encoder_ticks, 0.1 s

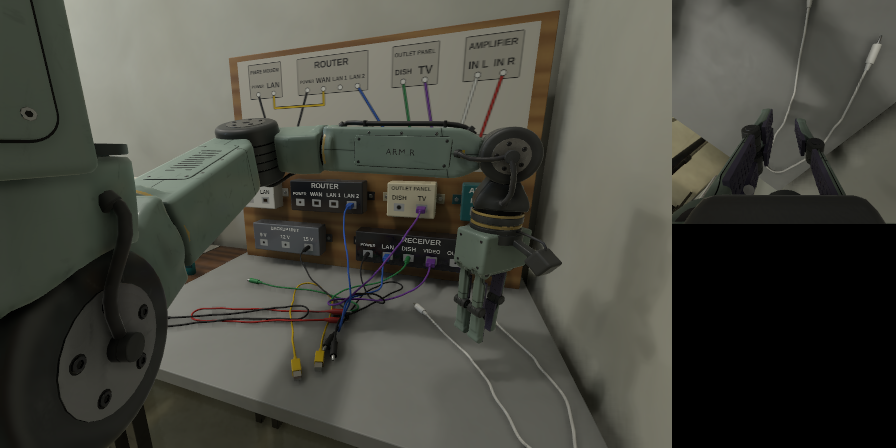R joints -20 105 87 109 -103 -89 -134, 609 -269 870, 3 3 -100, 70 -72 0, 28. Torso joints 609. Base. Camera 154 -213 1130, 90 35 -25, 35 -94 -2
1826,3244,3043,3291,874,1032,525,28,609,0,0,2048

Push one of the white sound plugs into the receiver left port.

1790,3244,3051,3229,892,1019,651,24,609,0,0,2048
